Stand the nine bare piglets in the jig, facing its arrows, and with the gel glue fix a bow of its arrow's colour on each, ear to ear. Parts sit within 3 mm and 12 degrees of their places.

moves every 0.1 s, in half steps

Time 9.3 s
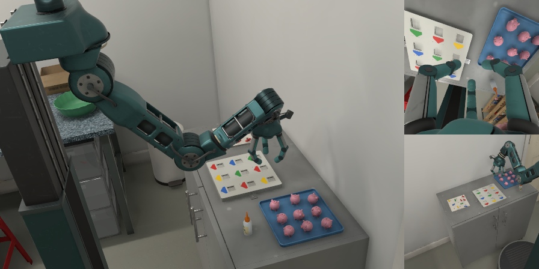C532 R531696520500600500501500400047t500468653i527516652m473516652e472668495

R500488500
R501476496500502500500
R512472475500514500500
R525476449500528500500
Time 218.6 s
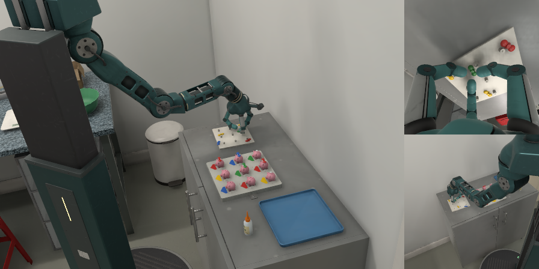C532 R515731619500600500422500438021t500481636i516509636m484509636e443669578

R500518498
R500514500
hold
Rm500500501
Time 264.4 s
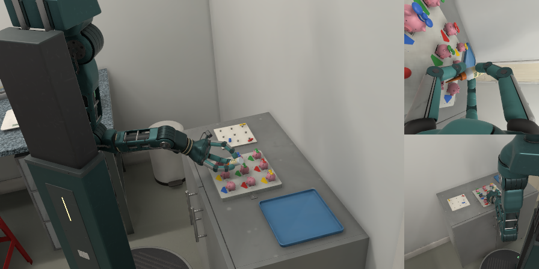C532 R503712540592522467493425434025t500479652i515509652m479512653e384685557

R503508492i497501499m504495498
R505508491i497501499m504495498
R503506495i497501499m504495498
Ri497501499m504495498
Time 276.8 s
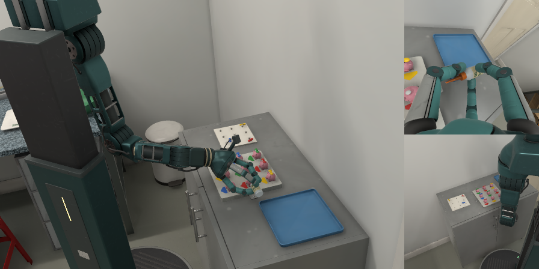C532 R517708500577548457445514417025t500479652i515509652m479512653e409685548

R476498427582536481500i497501499m504495498
R476504429582534481500i497501499m504495498
R478510430584530481500i497501499m504495498
R479520436584528483500i497501499m504495498
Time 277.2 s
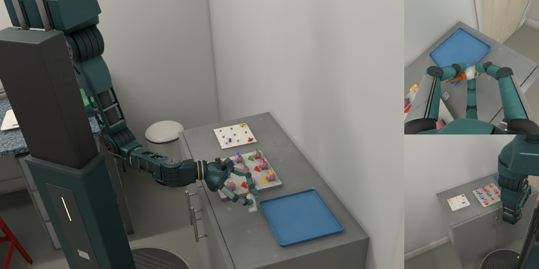C532 R512710486576560473435563457025t500479652i515509652m479512653e411683541

R480530442585526485500i497501499m504495498
R484540456585522486500i497501499m504495498
R490546469583518489500i497501499m504495498
R496540482568514493500i497501499m504495498
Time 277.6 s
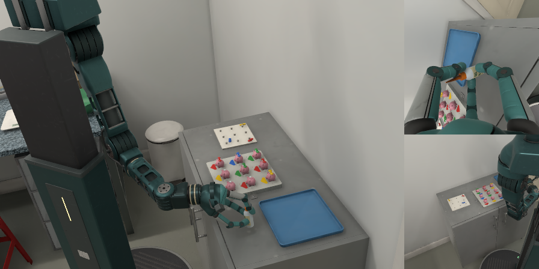C532 R509717477580561500440579514025t500479652i515509652m479512653e415680531

R497530492546510496500i497501499m504495498
R500518498526506498500i497501499m504495498
Ri497501499m504495498
R500500500i497501499m504495498
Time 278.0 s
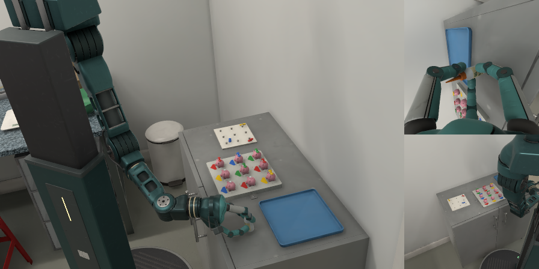C532 R509722476581558510443574535025t500479652i515509652m479512653e417679527

Ri497501500m504495498
Ri497501500m504495498
R500502500498500502500i497501499m505495498
R498508498499500506500i497501499m505495498
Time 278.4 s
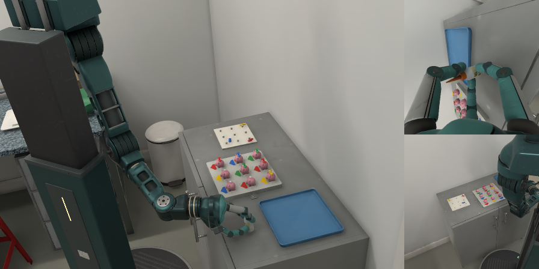C532 R508722476581558509442574535025t500479652i515509652m479512653e416679528

R498512498501500508500i497501499m504495498
R498514498i497501499m504495498
R498512500t500501500i499500500m502497499
Rt500500501m501500500
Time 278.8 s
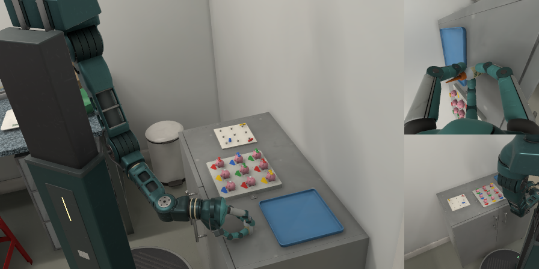C532 R508725475579561510440572535025t500479653i515509652m479512653e417678527

R500500500t500499500i501501500m499500500
Rt500498500i502501500m499501500
Rt500497500i503501500m498501500
Rt500497500i503502500m497502500
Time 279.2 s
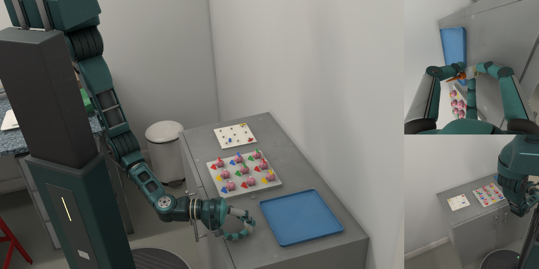C532 R508725475579561510440572535029t500476653i517510652m478513653e417678527

Rt500492499i509505500m493504499
Rt500488499i514508500m490506499
Rm493504499
hold
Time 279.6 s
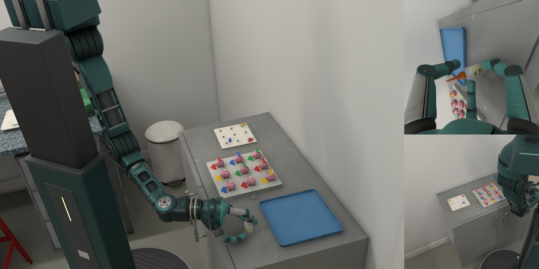C532 R508725475579561510440572535053t500465652i529517652m469518652e417678527

hold
hold
hold
hold
R500490498t500494500i505503500m495503500
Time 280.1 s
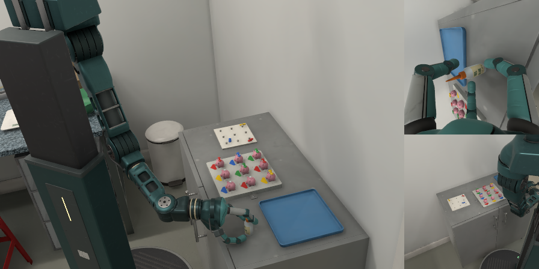C532 R508725475578561510440572535057t500463652i532518652m468518652e417678527

R495478497t500490500i508505500m492505500
R483460496
R469448494
R461440493
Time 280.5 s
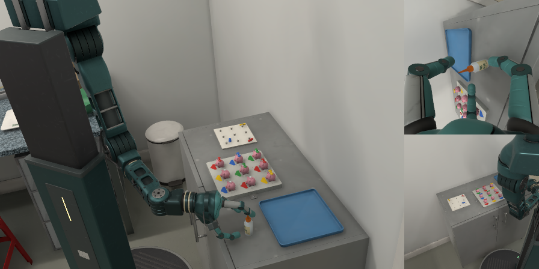C532 R504716474578561510440572535075t500454652i539523652m461523652e414680529

R463442495
R473456498500500500500
R483472496
R492488499
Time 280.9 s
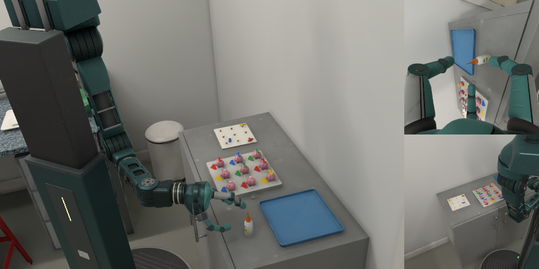C532 R498707473578561509440572535075t500454652i539523652m460523652e410681532

hold
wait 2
Rt500494502i505503502m495503502
Rt500482503i516509503m484509503
Rt500470501i526515501m474515501
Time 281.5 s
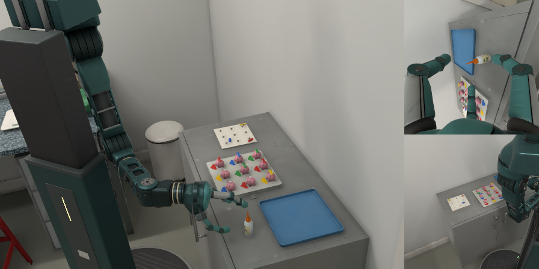C532 R498707474578561509440572535100t500441655i550529655m450529655e410681532

Rt500470498i527515498m473515498
Rt500482498
Rt500491498i509505498
Rm497502499
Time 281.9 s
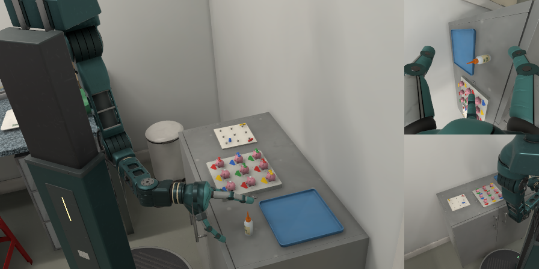C532 R498707473578561509440572535148t500416653i573542653m428542653e410681532

hold
Rt500504500i499499500m501499500
R500492502498500500500t500514500i493496500m507496500
R501480506496500501500i490494500m510494500
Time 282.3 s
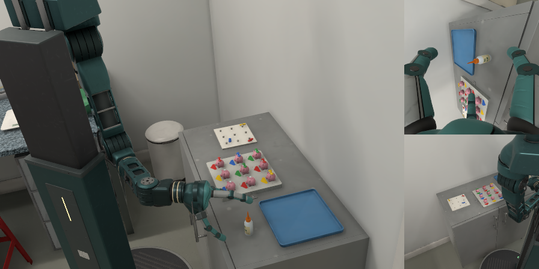C532 R498706474578561509440572534138t500425653i568539653m432539653e410682532

R505478534494494501500t500509500i491495500m510494500
R511484567490488503500t500505500i491495500m510494500
R515492595489484508500t500504500i491495500m510494500
R517494609489482510500t500505500i491495500m510494500
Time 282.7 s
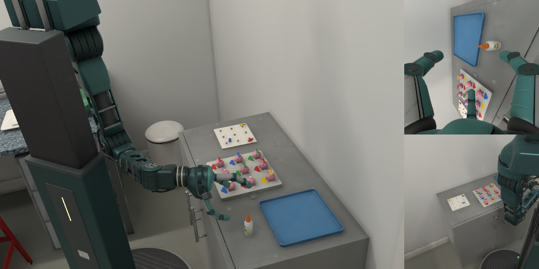C532 R500703489575565511434571524114t500433653i556533653m445532653e408683539

R518496617491480511500t500506500i491495500m510494500
R518498617491478511500t500507500i491495500m510494500
R518500615491476511500t500508500i491495500m510494500
R518500615491476511500t500508500i491495500m510494498
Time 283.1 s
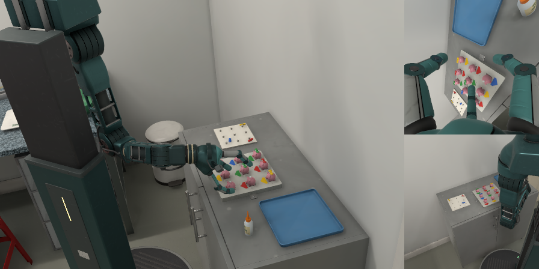C532 R504703514567572517426566508090t500442653i546526653m458524653e405685548

R518500615491476509500t500508500i490494498m510494493
R518498615491474509500t500508500i490494493m510494488
R518498615493474509500t500509500i490494489m511494487
R518498615493474509500t500512494i489494486m510494491
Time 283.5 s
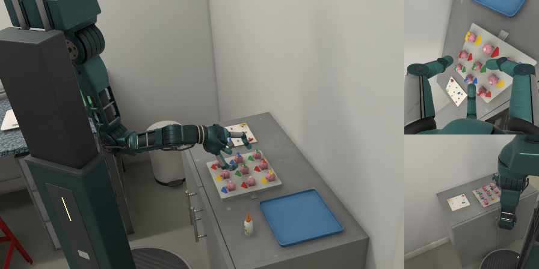C532 R508703539557578524421561490061t500453652i532518644m472516639e404685552

R518500615491474507500t500512490i490494490m509495495
R518498615491474507500t500511487i491495495m508496498
R518498617493474507500t500512490i492495499
R518498615493474505500t500509494i495497500m504497500
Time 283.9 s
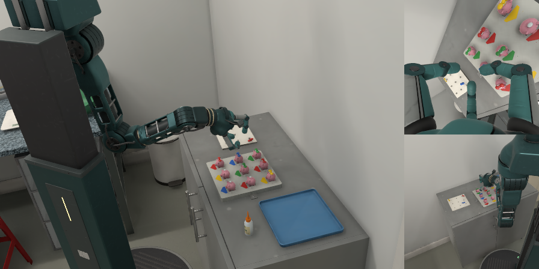C532 R511703563548583528422555471035t500470638i521512637m480511636e407685553

R518500615491476505500t500507497i495497499m504498500
R518500615491478505500t500505499i496498500
R518498617491478505500t500504500
R518500617491480505500t500504500
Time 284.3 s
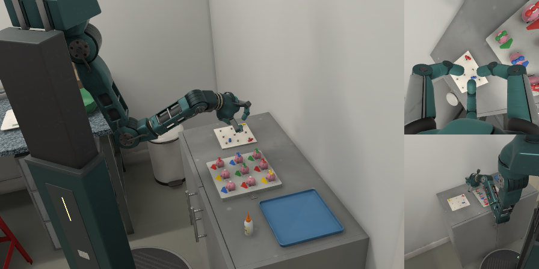C532 R515703588540587528426549454025t500476637i517510637m484509636e415684556

R518498617491482505500i499499499m501499499
R518498617491484507500t500503499i497498498m503498499
R518500617491484507500t500503500i500500499m500500501
R516504615489486508500t500502499i498499499m501499499
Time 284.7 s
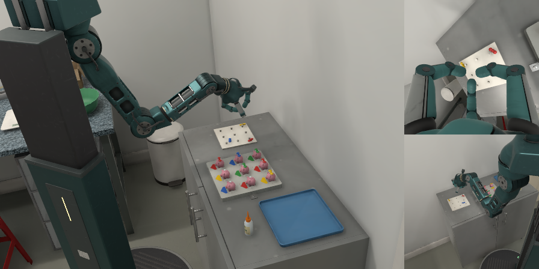C532 R518704613532591526430541442020t500480636i515509635m485509636e427680565

R515520611484490514500t500502501i501501501m498501501
R516540603479492523500t500501500
R514558577476496530500
R510568547472500532500
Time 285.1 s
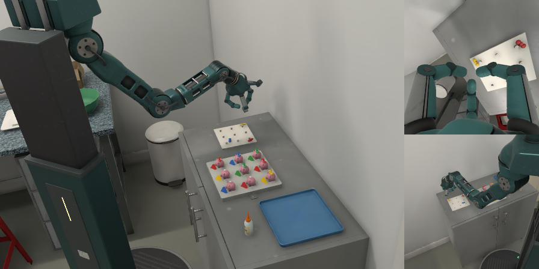C532 R521713632514598511427518434021t500481636i516509636m484509637e441670579

R507556519476502530500
R503534506483502523500
R500516498492500513500
R498506498
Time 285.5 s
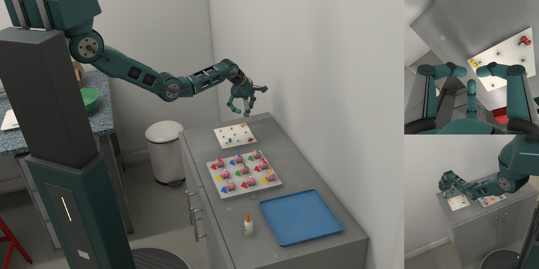C532 R521720633500600500426500433021t500481636i516509636m484510637e451659587

R498502498500500500500
hold
R500500500
R500504500500494500500
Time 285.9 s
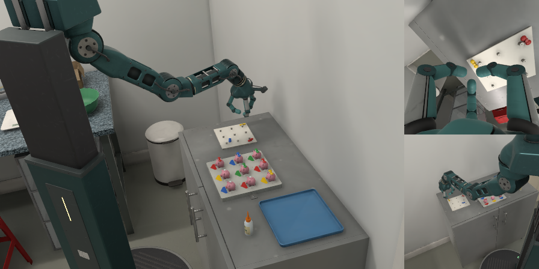C532 R521720633500600500426500433021t500481636i516509636m484510637e451659587

R498510500500484500500
R494522499500468500500
R492534499500454500500
R492540499500462500500
